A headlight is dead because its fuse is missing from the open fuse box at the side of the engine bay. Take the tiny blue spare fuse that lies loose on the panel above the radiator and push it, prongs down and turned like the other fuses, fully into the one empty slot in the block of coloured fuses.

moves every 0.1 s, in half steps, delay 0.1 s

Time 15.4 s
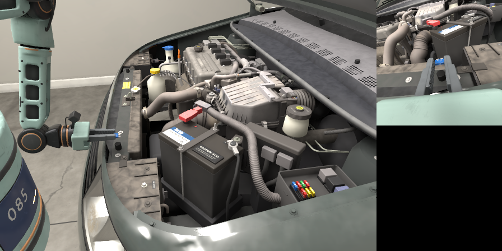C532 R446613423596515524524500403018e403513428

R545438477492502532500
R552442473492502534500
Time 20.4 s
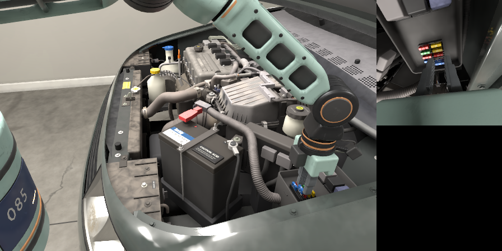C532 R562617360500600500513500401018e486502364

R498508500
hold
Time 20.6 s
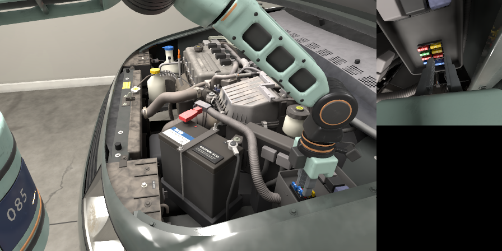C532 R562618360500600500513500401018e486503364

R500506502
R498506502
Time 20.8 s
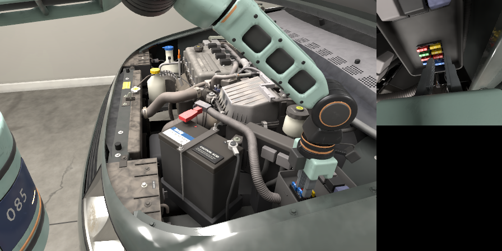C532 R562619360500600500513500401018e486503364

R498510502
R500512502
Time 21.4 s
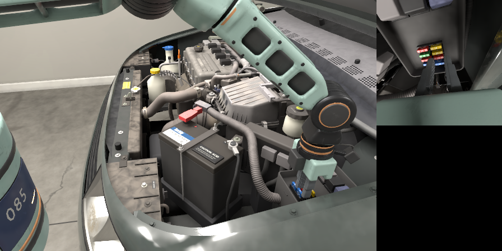C532 R562619360500600500513500401018e486504364

hold
hold
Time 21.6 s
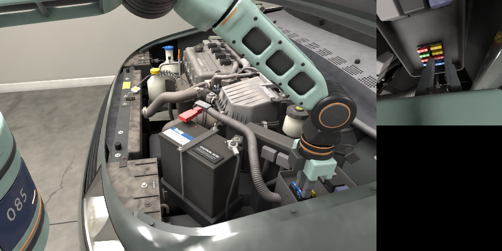C532 R562619360500600500513500401018e486504364

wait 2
R500500500500500500510
R500500500500500500503
hold
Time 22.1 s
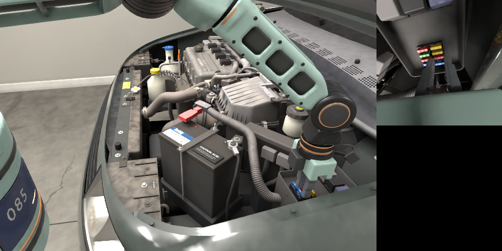C532 R562619360500600500513500401018e486504364

R500498500
hold
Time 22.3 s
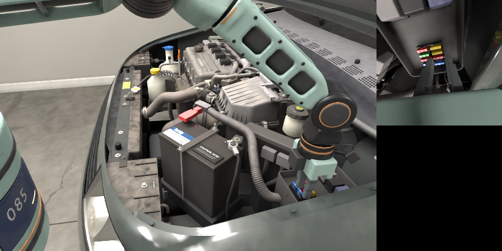C532 R562619360500600500513500401021e486504364

R498502502
hold
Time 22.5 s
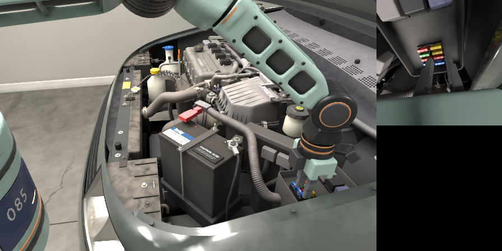C532 R562619360500600500513500401022e486504364

hold
R500498500500500500493
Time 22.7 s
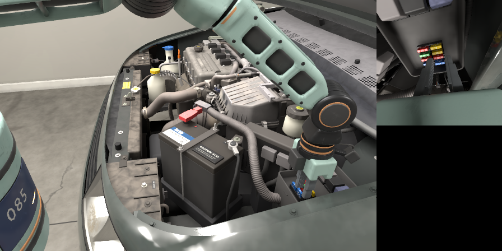C532 R562619360500600500513500401021e486504364

hold
hold
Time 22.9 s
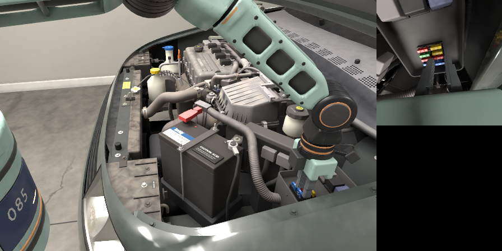C532 R562619360500600500513500401018e486504364

R498500502
R498504502502500500495
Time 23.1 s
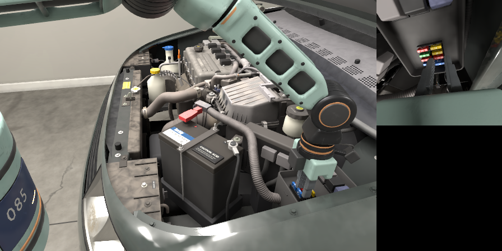C532 R562619360500600500513500401018e486504364

R498506500
R500510500
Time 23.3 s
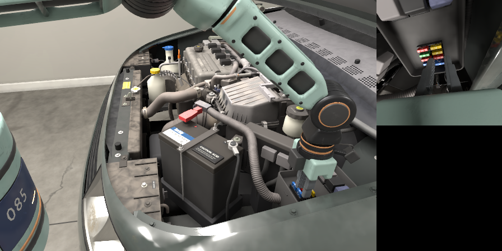C532 R562619360500600500513500401018e486504364

R500514500
R500516500
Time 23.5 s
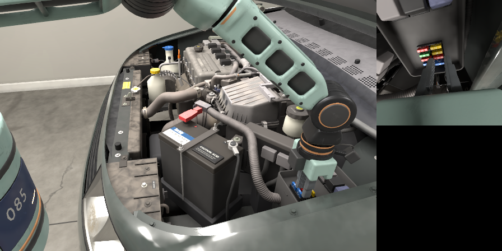C532 R562619360500600501513501401018e486504364

R500500500
hold
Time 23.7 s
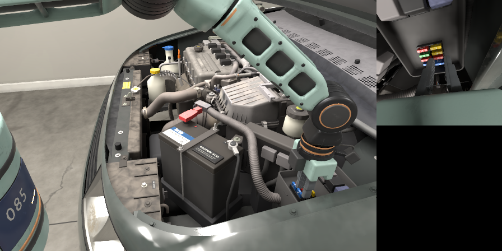C532 R562619360500600501513501401018e486504364

hold
hold
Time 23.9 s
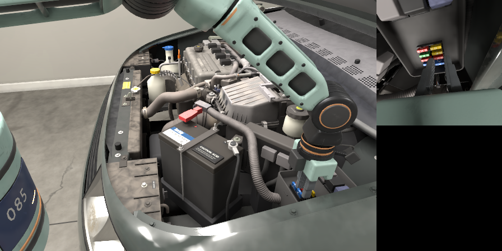C532 R562619360499600501513501401018e486504364

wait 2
R500500500500500500510
R500500500500500500506
hold
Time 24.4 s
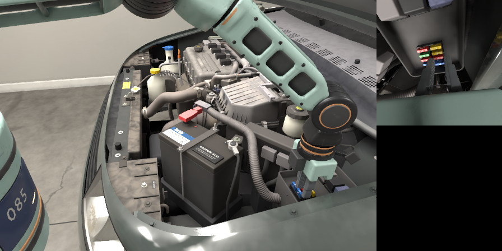C532 R562619360499600501513501401018e486504364

hold
hold
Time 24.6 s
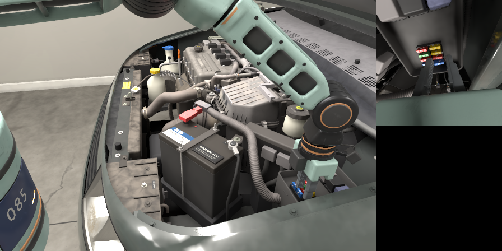C532 R563619359500600501513501401027e486504364

R496500504498500500500
R492490502
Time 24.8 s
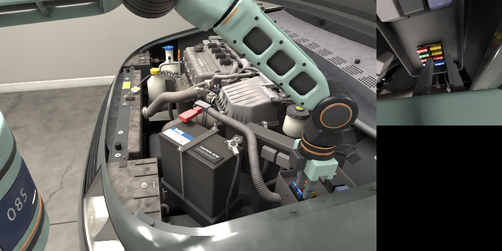C532 R563619360500600501513501401023e486504364

R486486501498498498500
R484484499
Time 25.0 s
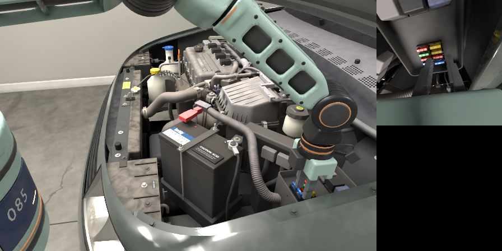C532 R562618360500600500513500401024e486503364

R488488497
R494494500500498500500
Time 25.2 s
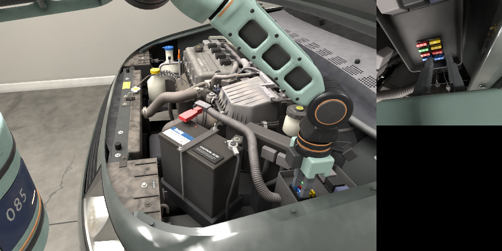C532 R560617360500600500514500401024e485501365

R496496502
R498498502500498500476
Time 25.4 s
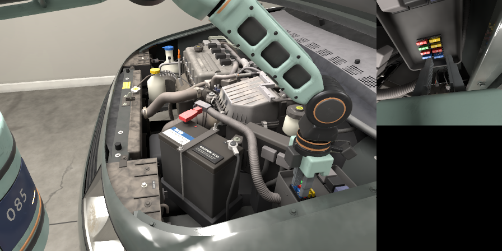C532 R560617360500600500514500401024e485499366

hold
R498498500500500500500
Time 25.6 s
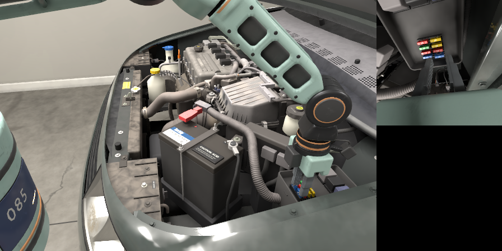C532 R560617360500600500515500401024e485499366

R500500498
hold
hold
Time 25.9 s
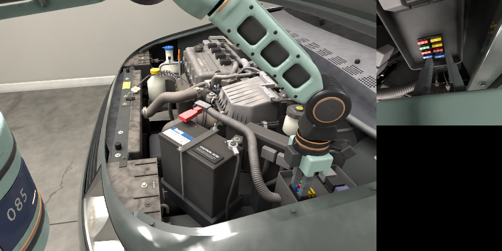C532 R560617360500600500515500401024e485499366

hold
hold
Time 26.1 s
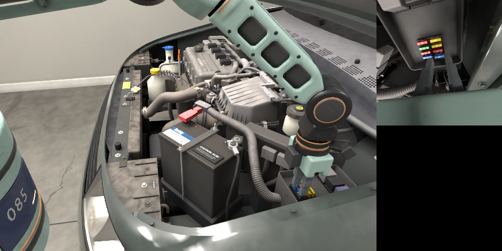C532 R560617360500600500515500401013e485499366

hold
R498504500
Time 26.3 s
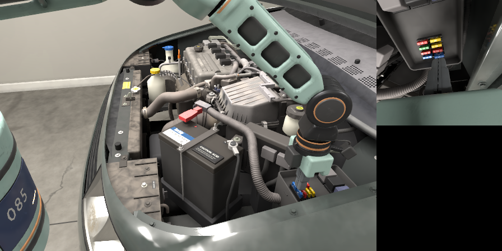C532 R560617360500600500515500401000e485499366

R498510500
R498516500
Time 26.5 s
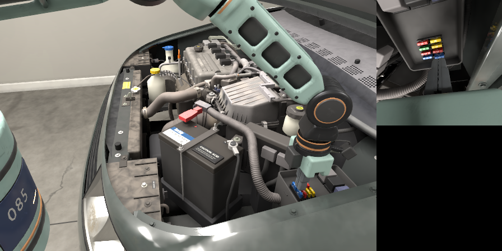C532 R560617360500600500515500401000e485499366

R500522500
R500522498
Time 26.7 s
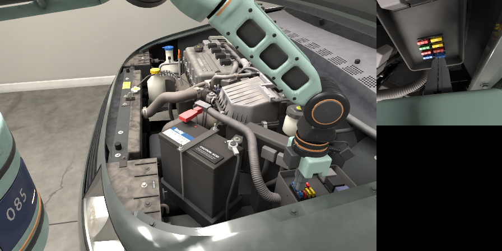C532 R560618360500600500515500401000e485500366

R500522498
R500522496
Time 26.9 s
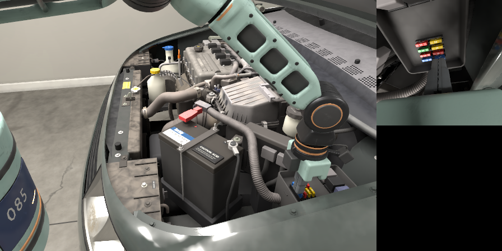C532 R560620360500600500515500401000e485502366

R498526496
R498524496
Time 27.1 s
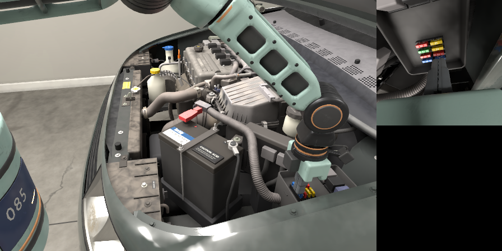C532 R560620360501600500515500401000e485503365

R498522496
R496522498
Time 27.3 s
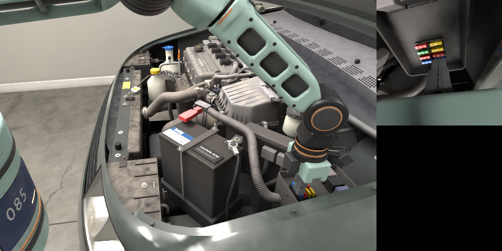C532 R560621360501600500515500401000e485503365

hold
hold
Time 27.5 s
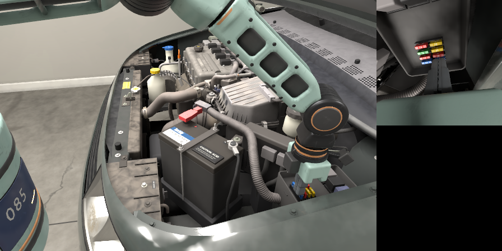C532 R560621360501600500515500401000e485503365

R496512498
R496498498500500502540
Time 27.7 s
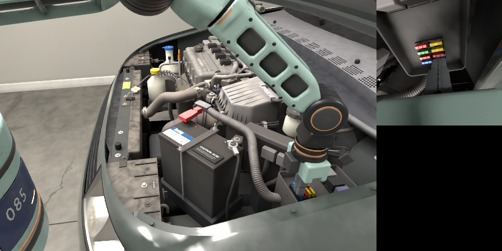C532 R560621360501600500515500401000e485503365

R494472496500500502540
R490444495500500502540
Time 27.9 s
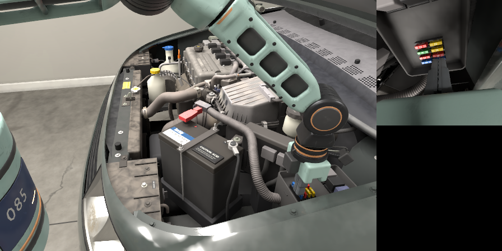C532 R560621360501600500515500401000e485503366

R486418497500500500540
R480410497500500500534
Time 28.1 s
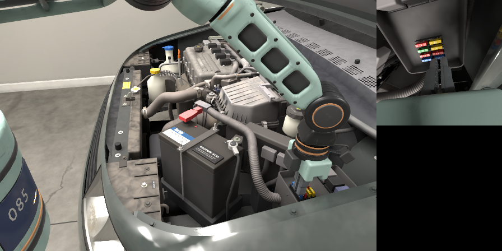C532 R560618360500600500515500401016e485500366

R478420497
R476432499
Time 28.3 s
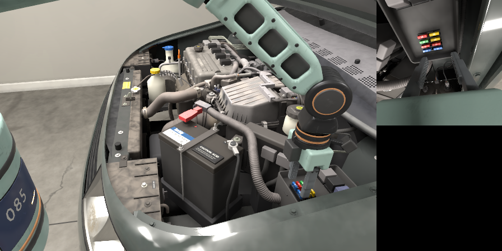C532 R558610359500600500514500401045e483493367

R478450499
R484466499e488462499
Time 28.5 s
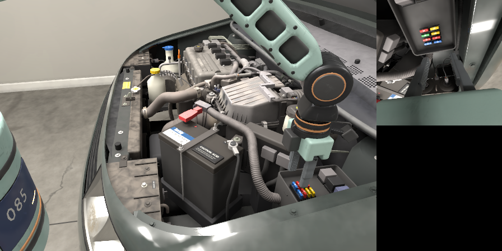C532 R556604359500600500515500401041e481487368

R490482499
hold
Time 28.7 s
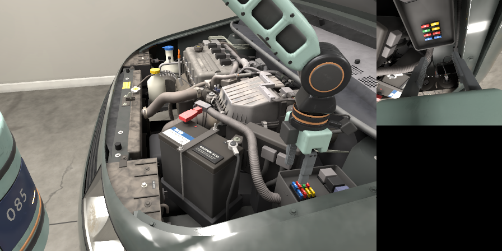C532 R555601359500600500515500401050e480483368

hold
R498498498
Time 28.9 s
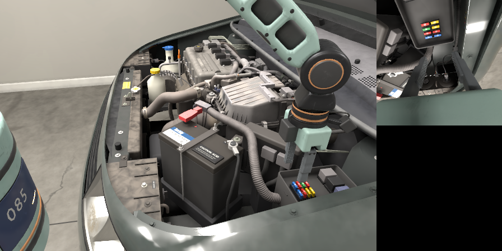C532 R554600359500600500515500401050e480482368

hold
hold
